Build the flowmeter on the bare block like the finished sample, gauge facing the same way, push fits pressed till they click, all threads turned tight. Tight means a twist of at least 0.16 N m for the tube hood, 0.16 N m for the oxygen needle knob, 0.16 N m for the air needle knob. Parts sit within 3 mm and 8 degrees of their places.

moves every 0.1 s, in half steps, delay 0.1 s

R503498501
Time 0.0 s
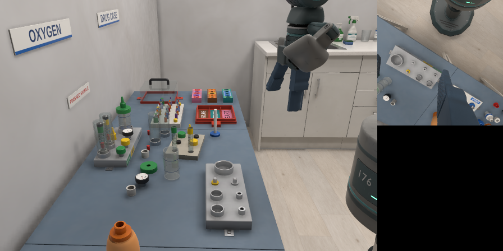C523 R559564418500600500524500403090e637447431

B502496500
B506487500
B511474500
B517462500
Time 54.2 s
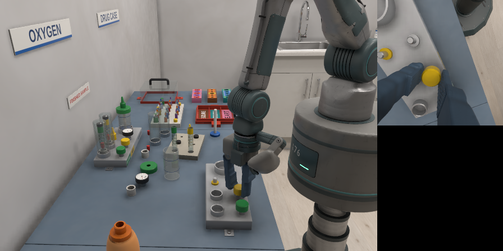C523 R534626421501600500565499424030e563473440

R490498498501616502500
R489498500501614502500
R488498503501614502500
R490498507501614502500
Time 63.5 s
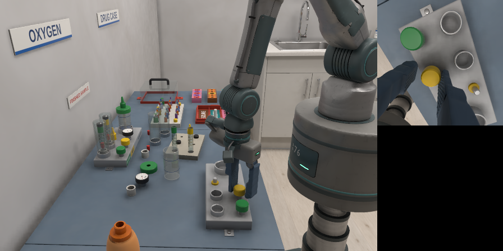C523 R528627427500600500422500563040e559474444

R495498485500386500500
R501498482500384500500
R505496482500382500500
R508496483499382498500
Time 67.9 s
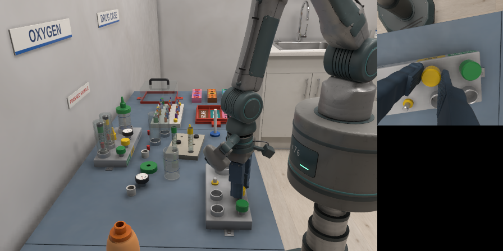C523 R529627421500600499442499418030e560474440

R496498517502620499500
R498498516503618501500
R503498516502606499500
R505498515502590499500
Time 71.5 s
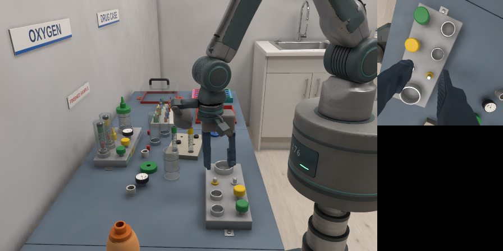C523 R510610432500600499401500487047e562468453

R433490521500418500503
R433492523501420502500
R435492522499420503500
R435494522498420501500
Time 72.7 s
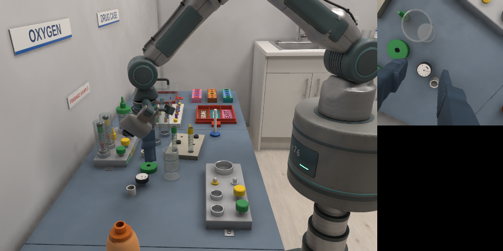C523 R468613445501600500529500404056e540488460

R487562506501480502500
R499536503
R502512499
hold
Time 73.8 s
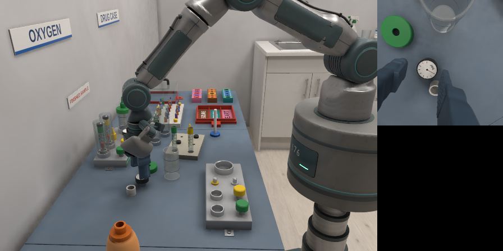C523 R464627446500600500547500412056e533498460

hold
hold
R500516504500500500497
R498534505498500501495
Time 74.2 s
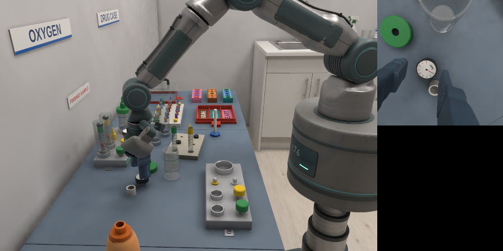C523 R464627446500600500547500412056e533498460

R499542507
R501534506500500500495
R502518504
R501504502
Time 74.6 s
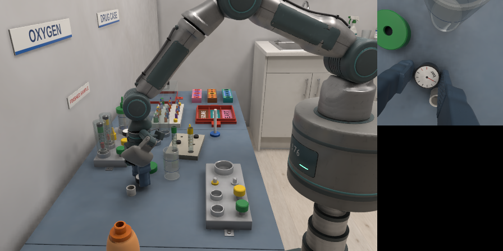C523 R463635448501600500547500412046e531503460

R501496502
R501496502500500500486
hold
hold
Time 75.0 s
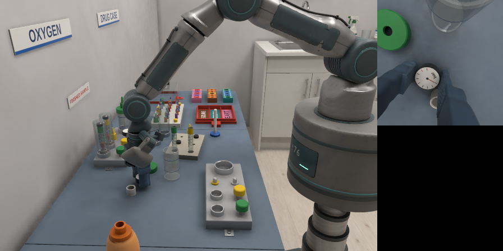C523 R463635448501600500547500412040e530504460

hold
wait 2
R503468501
R504436500
R508408499
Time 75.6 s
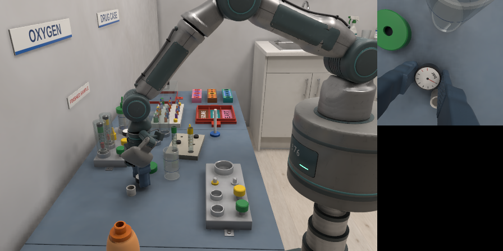C523 R463634448501600500547500412040e531503461

R516400497500498500500
R533402495500496500500
R554416494500496500500
R575438491499494498500
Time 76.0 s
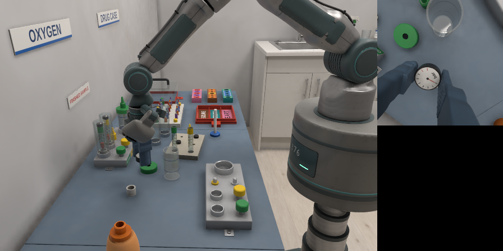C523 R466614447500600500548500412040e539489461

R590458487501492497500
R600478485501490497500
R607490484500490500500
R609498485500490500500
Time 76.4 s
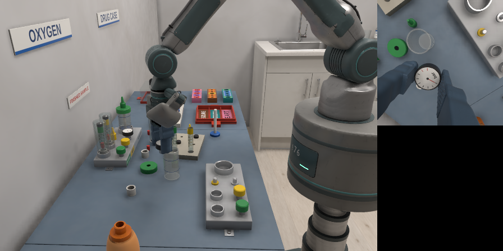C523 R484605445500600500553500415040e551475461

R609502485499490498500
R607506486501490497500
R605510487499492498500
R603516486499492498500
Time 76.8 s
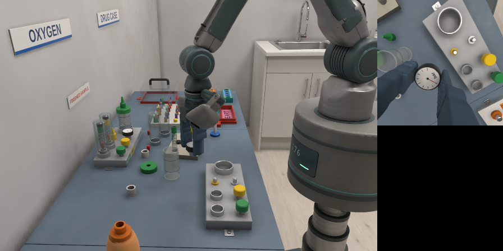C523 R506606442500600500559500419040e562466459

R601522486499490498500
R593534488499490498500
R581544491500494500500
R554548494500496500500
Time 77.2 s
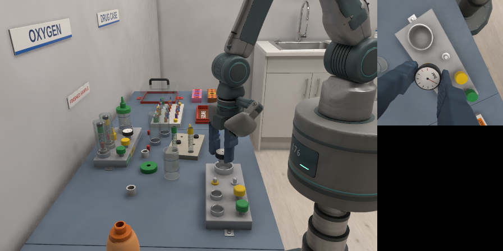C523 R527611438500600500564500423040e569463456

R529542496
R511526500
hold
hold
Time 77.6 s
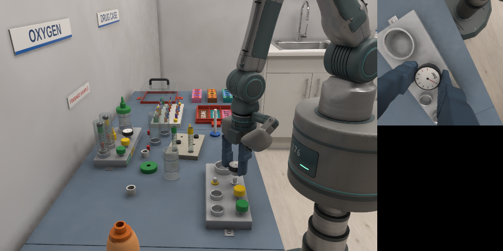C523 R534620437500600500566500425040e565466451

hold
hold
R501502502
R503508501
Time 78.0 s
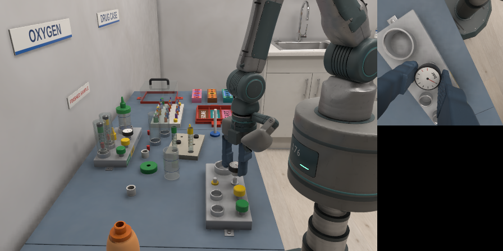C523 R534620437500600500566500425040e565466452

R503510501500502500500
R501510502
R501508502
R501508502
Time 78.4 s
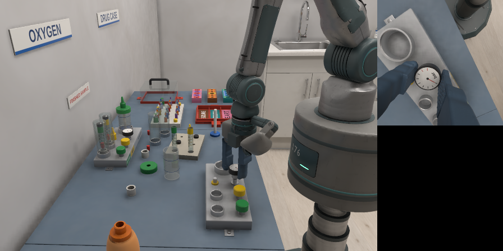C523 R534623438500600500565500424040e563468451

R503508501
R503510501
R503510503
R503512503
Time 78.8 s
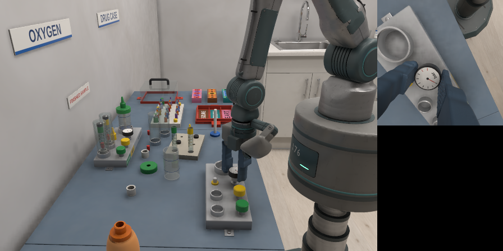C523 R534625437500600500565500424040e561469450

R503510503
hold
hold
R503504503
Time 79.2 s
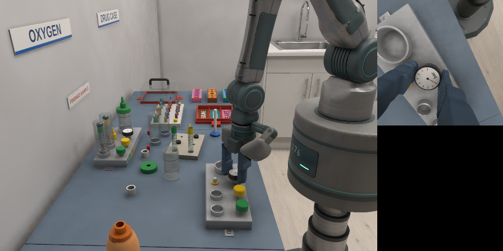C523 R534626437500600500565500424040e560471449

R503508503
R503512503
R503516503
R503520503
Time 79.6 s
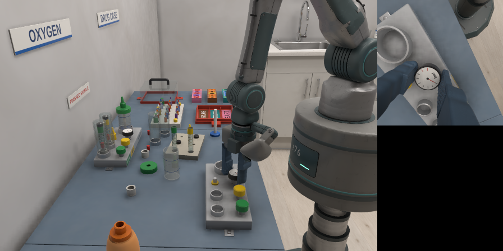C523 R534626437499600500565501424040e560471449

R503522503
hold
R503520503
hold
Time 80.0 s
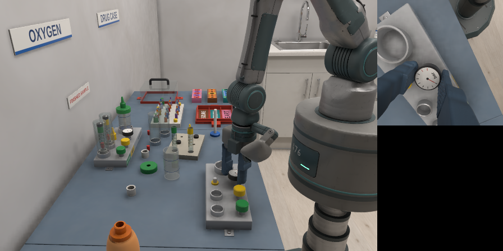C523 R534627437499600501565501424040e559471449

hold
R503512503
R503506503
R503498503
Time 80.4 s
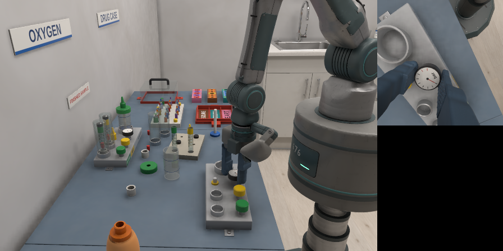C523 R534627437499600500565501424040e559471449

R503494503
R503492503
hold
hold
R503494503499500498511
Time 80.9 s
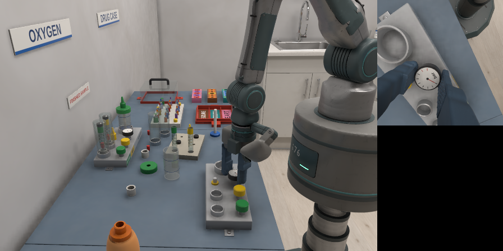C523 R534627437499600500565501424040e560471449

R503496503
R505496502
R504496500
R504496498
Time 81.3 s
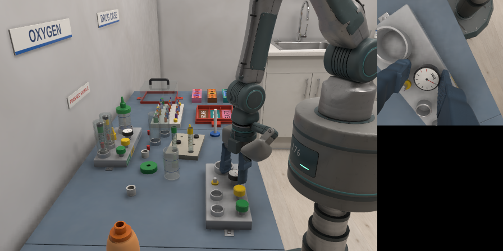C523 R534626437500600500565500424051e560471449

hold
hold
hold
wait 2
R501472502
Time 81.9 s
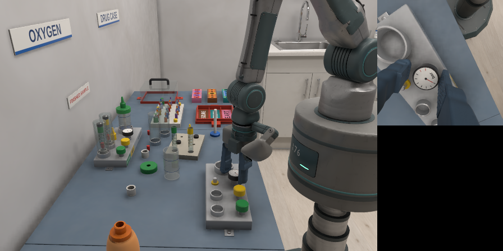C523 R535626437500600500565500424051e560471449

R499446507500502500500
R493440525500506500500
R486456548500510500500
R475472572500516500500
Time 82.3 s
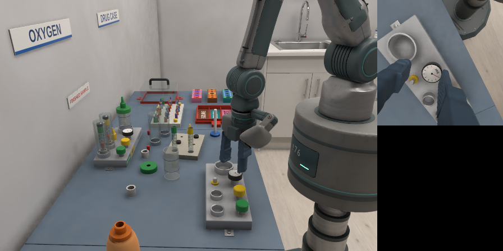C523 R534617440500600500563500422051e566465453

R468482591500520500496
R465488600500522500500
R465494605500524500493
R465498605502524499500
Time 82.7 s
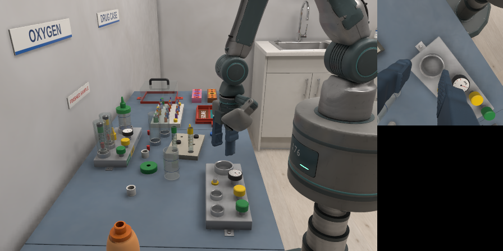C523 R527614459500600499551499414044e566463465

R465500605503524501500
R465500605503522501500
R465502605503522501495
R463502606503524501500
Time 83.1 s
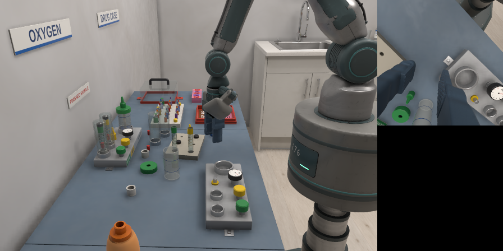C523 R519614481500600499536499407040e562464478

R465502605503524501500
R464502603502524499500
R464504603502524499497
R464506603503522501500
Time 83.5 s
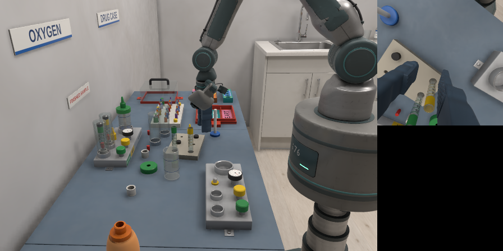C523 R511615503501600499519499402036e559468491

R464508603503522501500
R465508600503522501500
R465512600503524501500
R466516598503522501500
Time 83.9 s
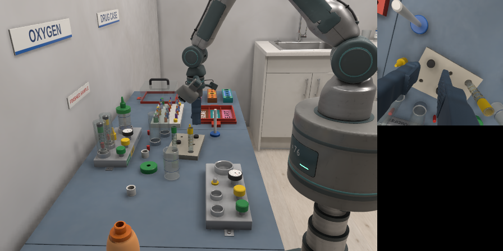C523 R504617525501600499502499400036e555474503

R469522590503520501500
R478526564503514501500
R488526538503510501500
R496516515
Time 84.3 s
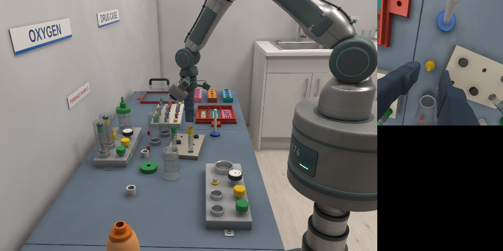C523 R498622541501600499489499401036e551482513

R498504505
hold
R502496499500500500500
hold
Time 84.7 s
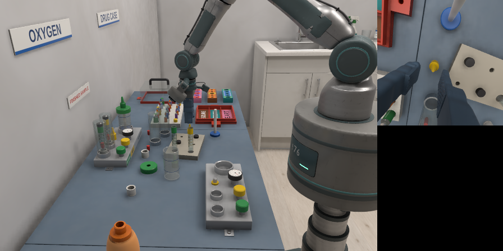C523 R497624543500600500488500401036e550485515

hold
R503498497
hold
R504508498
R504524498
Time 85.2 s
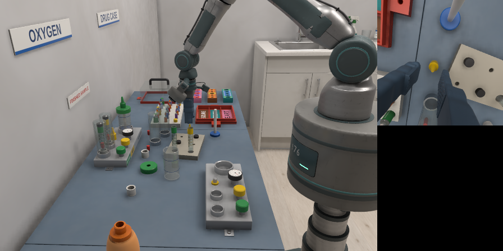C523 R497624543500600500488500401036e550485515

R504540498501500502496
R502548499
R503548501500500500495
R503540503500500500500
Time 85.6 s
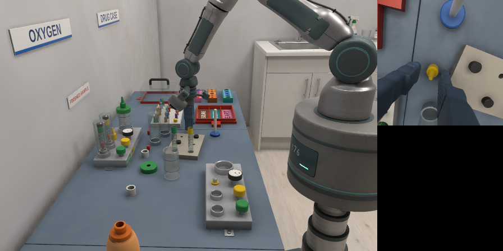C523 R497633543500600500488500401031e547489516

R503526503501500502495
R503510503
hold
hold
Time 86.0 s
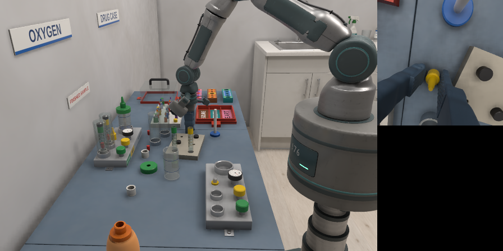C523 R497638543500600500488500401026e544494518

R502496499500500500474
hold
hold
hold
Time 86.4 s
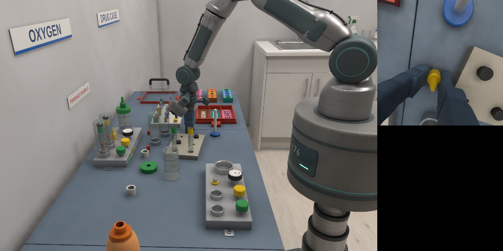C523 R497638544500600500488500401020e544494518

hold
hold
R503464497
R503430492
R506404478500496500500
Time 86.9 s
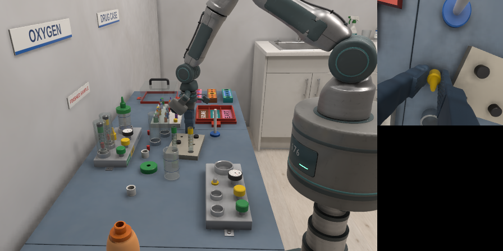C523 R497633543500600500488500401020e545492518

R510402458499494498500
R514406437500492500500
R518420420500490500500
R520438406499486498500
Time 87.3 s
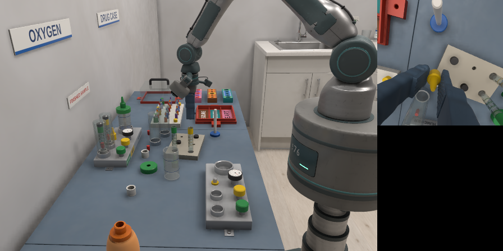C523 R499614534499600501493501400020e554478509

R520452397499486498500
R521466393497486499500
R524474389497484499500
R524482389497484499500
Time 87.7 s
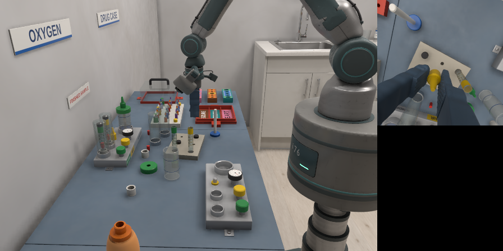C523 R503605512500600501503501400020e560467496

R525488387500484500500
R525494387498484501500
R525498387498484501500
R523502387497486499500
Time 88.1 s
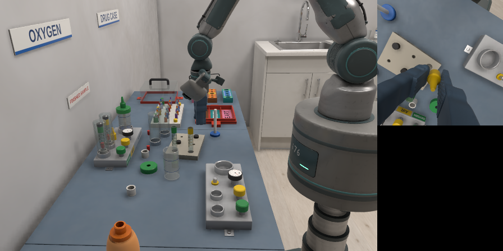C523 R508603489499600501515501401020e565463484

R523506387497486499500
R521510388498484501500
R522514390498484501500
R523522392497484499500
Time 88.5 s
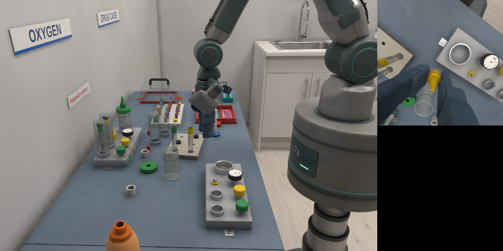C523 R512605465500600501526501403020e566462473

R522532395497486499500
R519546404498488501500
R518558420498490501500
R512560449498492501500
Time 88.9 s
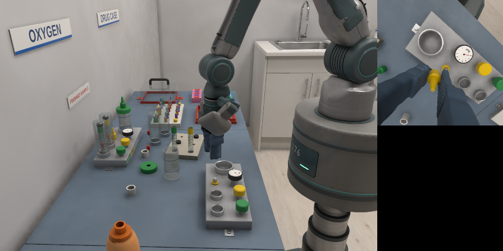C523 R517613444500600501535501406020e563465460

R507552475
R501532493
hold
hold
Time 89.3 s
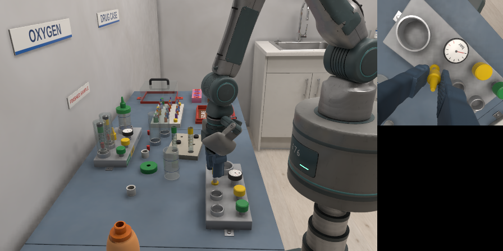C523 R518622439500600500537500407020e557472454

hold
R501500502
R501506502
R501510502
R499510503
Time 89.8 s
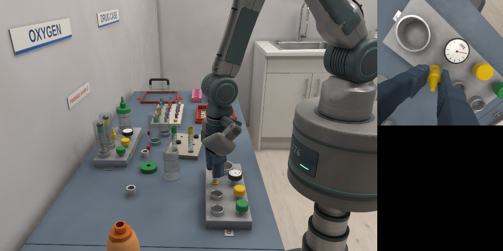C523 R517623439500600500537500407020e556472453

R498508501
R500508500
R501510502
R501510502
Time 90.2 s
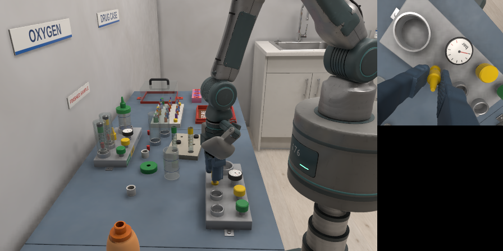C523 R517625439500600500537500407020e554474453

R501510502
R503510501
R503510501
R503508501
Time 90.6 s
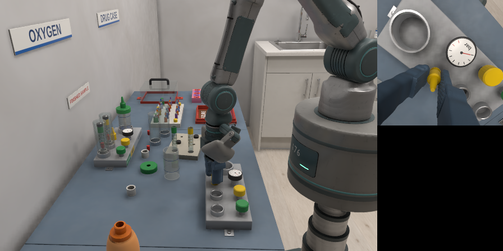C523 R517628440500600500537500407020e553476452

hold
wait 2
R501506502
R501510502
R503512501
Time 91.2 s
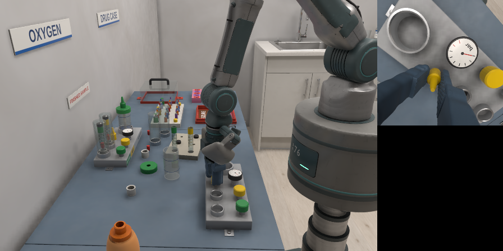C523 R517629440499600500537500407020e552477452

R503516501
R503520501
R503524501
hold
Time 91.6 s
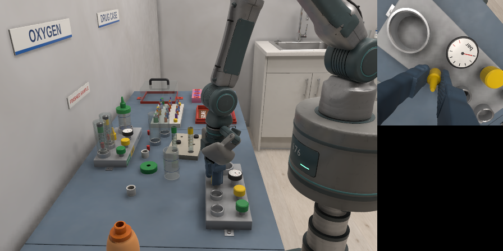C523 R517629440499600500537501407020e552477452

hold
hold
R503514501
R503506501
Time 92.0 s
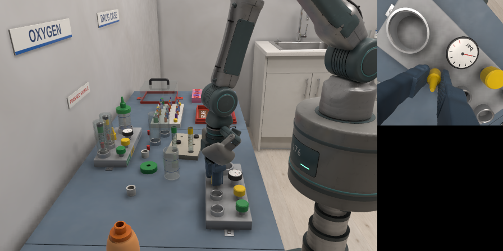C523 R517629440499600500537501407020e552477452

R503500501499500498500
R501494502
R501492502
hold
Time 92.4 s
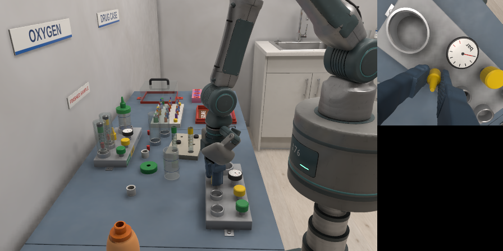C523 R517629440500600500537500407020e552477452

hold
R500494500500500500511
R500496500
R502496499
R503494497
hold
